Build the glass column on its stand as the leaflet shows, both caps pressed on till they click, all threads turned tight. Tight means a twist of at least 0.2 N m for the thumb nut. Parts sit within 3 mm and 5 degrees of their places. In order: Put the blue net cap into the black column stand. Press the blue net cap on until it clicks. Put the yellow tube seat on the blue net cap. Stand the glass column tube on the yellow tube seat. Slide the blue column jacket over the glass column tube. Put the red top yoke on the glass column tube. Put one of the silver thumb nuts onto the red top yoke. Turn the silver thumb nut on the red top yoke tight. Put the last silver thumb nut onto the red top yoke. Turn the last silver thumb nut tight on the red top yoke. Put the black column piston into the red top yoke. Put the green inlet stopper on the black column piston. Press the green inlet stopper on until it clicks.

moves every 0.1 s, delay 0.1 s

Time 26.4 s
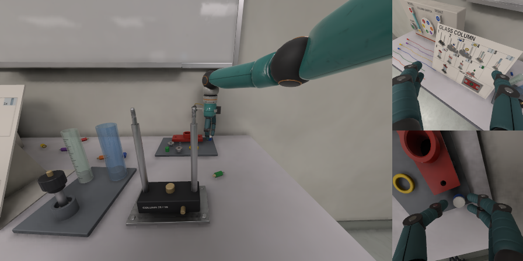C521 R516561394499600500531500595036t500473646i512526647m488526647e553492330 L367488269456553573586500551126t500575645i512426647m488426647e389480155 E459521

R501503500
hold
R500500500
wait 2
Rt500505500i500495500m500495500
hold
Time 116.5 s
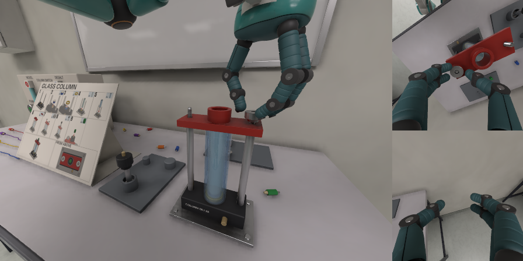C521 R639488258550553569581500442048t500467645i512532646m488532647e606469144 L524509301500600500423500564026t500523645i512481647m488478646e459462337 E546521

L499500500500440500500
L500500499501440500500e499492500
L500500499501440500500t500501500m500499500
L500500499500440500500
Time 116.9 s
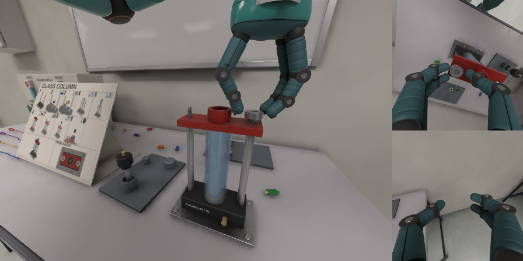C521 R639487258549553569581500442048t500467645i512532646m488532647e606469144 L524508301500600500400500491030t500524645i512477647m488477646e459460337 E546521

L500499499500440500500
L500500499500440500500
L501502499501441500500e499493499
L501504500501440500500
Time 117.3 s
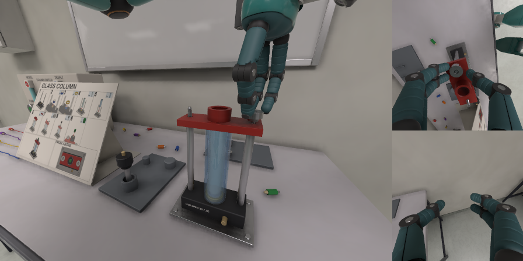C521 R639487258550553569581500442048t500467645i512532646m488532647e606469144 L524509301500600500453499412031t500524645i512477647m488477646e458457337 E546521

L501504500501440500500
L501505500500444500500
L501503500500465500500
hold
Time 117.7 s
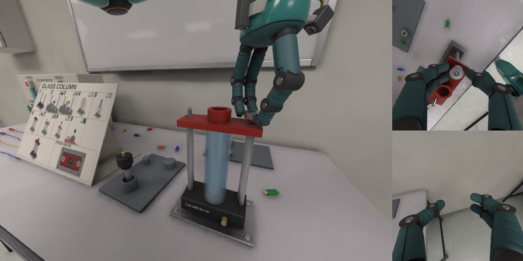C521 R639488258549553569581500442048t500467645i512532646m488532647e606469144 L524510301500600500522500402031t500524645i512477647m488477646e458456337 E546521

L500500500500498500500
hold
Lt500497500i500504500m500504500
Lt500496500i500505500
Li500505500m500504500
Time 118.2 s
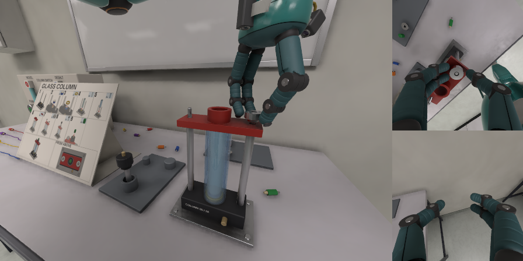C521 R639488258550553569581500442048t500467645i512532646m488532647e606469144 L524511301500600499527500404028t500523645i512478647m488478646e458456337 E546521

Lt500496500i500505500m500505500
Lt500496500i500505500
Lt500496500i500501500m500504500
Lt500499500i500502499m500501500
L500500500t500494498i500506498m500505499
Lt500488495i500511496m500509496
Lt500484493i500514495m500512495
Li500513495
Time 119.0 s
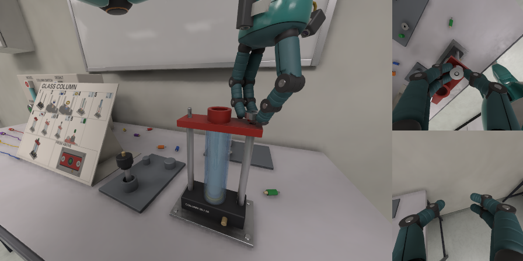C521 R639488258549553569581500442048t500467645i512532646m488532647e606469144 L524511301500600499526500404018t500518645i512483646m488484646e458456337 E546521

Lm500511496
L500500500500504500500
L500500500500525500500
L499500500500547500500
L499500500499557500500e499502501
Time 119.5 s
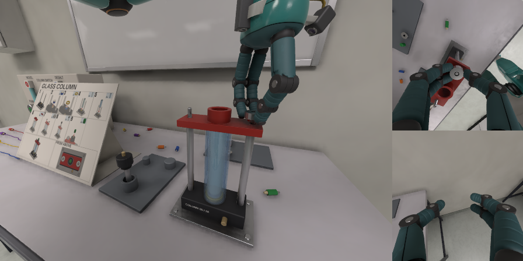C521 R639488258550553569581499442048t500467645i512532646m488532647e606469144 L524511301500600500491500400017t500518645i512483646m488484646e459457337 E546521

L499500500499559500500
R500500500 L499500500499560500500
L499500501499560500500
L500500501499559500500
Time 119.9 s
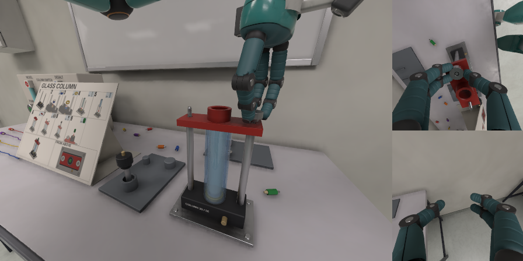C521 R639487258550553569581500442048t500467645i512532646m488532647e606469144 L524510301500600499418499443017t500518645i512483646m488484646e458459337 E546521

L500500501500560500500
L500500501500560500500e500503500
L500500501499560500500t500490497i500510497m500507498
L500500501499560500500
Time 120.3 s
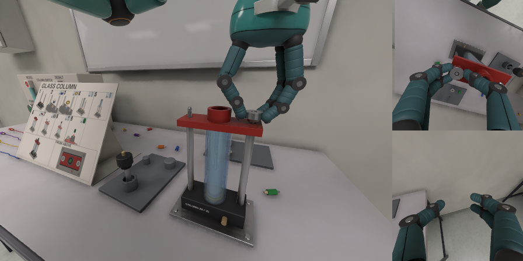C521 R639487258550553569581499442048t500467645i512532646m488532647e606469144 L524511301500600500404500527017t500518645i512483646m488484646e458461337 E546521

L500500501500560500500
L500500501500560500500t500489496
L500500500500560500500e501502500
L500500500500560500500
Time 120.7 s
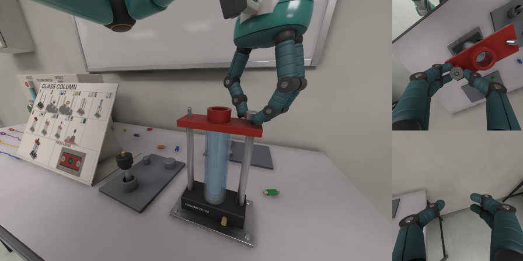C521 R639488258549553569581500442048t500467645i512532646m488532647e606469144 L524511302500600500460500592018t500518645i512483647m488484646e459464337 E546521

L500500500500560500500
L501500500499559500500i500511496m500508497
L501500500499559500500t500487495i500512496m500510497
L500500500500560500500i500513495m500510496
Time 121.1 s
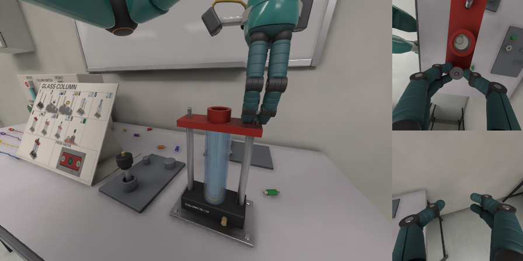C521 R639488258549553569581500442048t500467645i512532646m488532647e606469144 L524511302500600499535501594018t500518645i512483647m488484646e459465337 E546521

L500500500500556500500e502502500
L500500500500536500500t500486494m500511496
Lt500485493i500514495
hold
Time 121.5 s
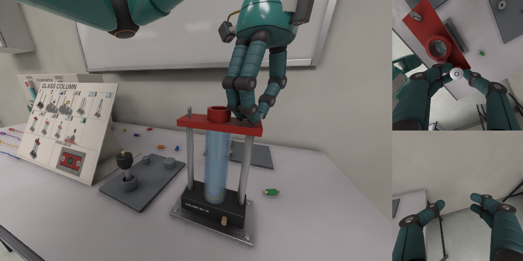C521 R639487258549553569581500442048t500467645i512532646m488532647e606469144 L524511301500600499584500554017t500518645i512483647m488484646e460467337 E546521

L500500501500500500500t500487495i500512496m500509497
Lt500485494i500514495m500511496
hold
Lt500489496i500511496m500508497
L500498501t500496499i500504499m500503499
L500497501500496500500t500501500i500499500m500499500
L500496501501475500500t500502500i500498500m500498500
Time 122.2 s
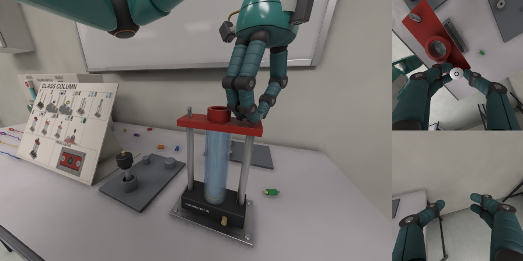C521 R639487258549553569581500442048t500467645i512532646m488532647e606469144 L524510301500600499584501555019t500519645i512482647m488483646e460466337 E546521

L499496501501453500500t500503500i500497500m500497500
L499496500500442500500t500504500i500496500m500497500
L500497500500440500500t500503500
L500499500500440500500i500497500m500497500e498491500
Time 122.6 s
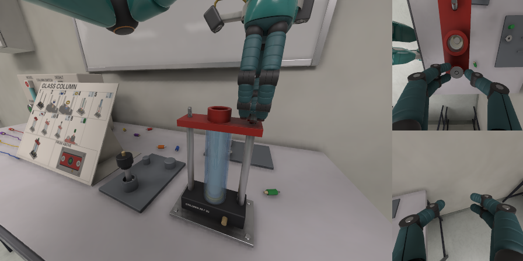C521 R639487258550553569581499442048t500467645i512532646m488532647e606469144 L524509302500600500532500595026t500522645i512479647m488479647e460465337 E546521

L499500500501440500500t500501500
L498500500501440500500t500501500
L499500499500441500500
L499500499500440500500t500501500
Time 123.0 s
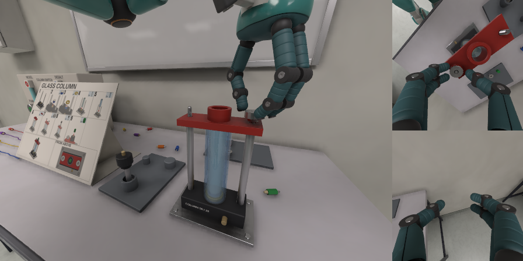C521 R639487258550553569581500442048t500467645i512532646m488532647e606469144 L524508302500600500447500585030t500524645i512477647m488477647e459462337 E546521

L500500500500440500500
L500500499500440500500e498492499
L500500499501440500500
L500499499501440500500
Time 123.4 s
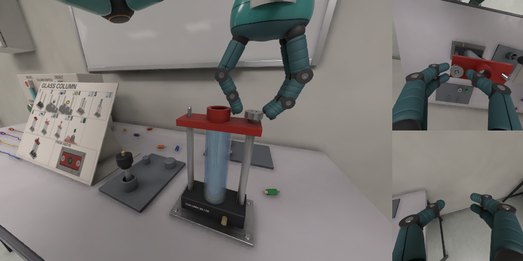C521 R639487258550553569581499442048t500467645i512532646m488532647e606469144 L524509301500600500400500502030t500524645i512477647m488477647e458459337 E546521

L500500499500441500500
L500500499500440500500
L500501499500440500500
L500502500501440500500e499493499
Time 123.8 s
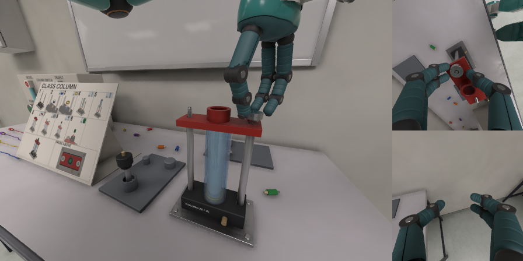C521 R639488258549553569581500442048t500467645i512532646m488532647e606469144 L524509301500600499427499432030t500524645i512477647m488477647e458457337 E546521

L501503500501440500500
L501504499500441500500
L501505500500445500500
L501503500501465500500
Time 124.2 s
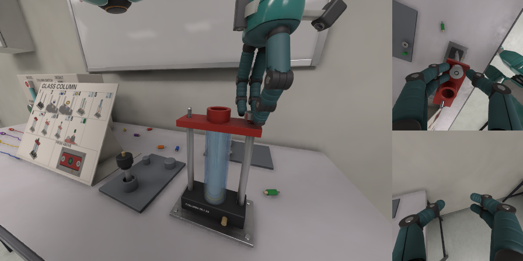C521 R639488258550553569581500442048t500467645i512532646m488532647e606469144 L524510301500600499505499400030t500524645i512477647m488477647e458456337 E546521

L501501500500487500500
L500500500500498500500
hold
hold
Lt500496500i500505500m500504500
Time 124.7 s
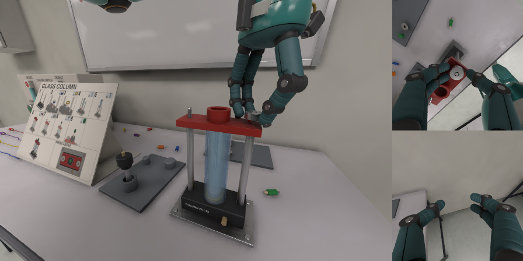C521 R639488258550553569581500442048t500467645i512532646m488532647e606469144 L524511301500600500526500404030t500524645i512477647m488477647e458455336 E546521

L500499500i500506500m500505500
Lt500496500i500506500m500505500
Lt500496500i500506499m500505500
Lt500496500i500506499m500505500
Lt500496500i500501499m500505500
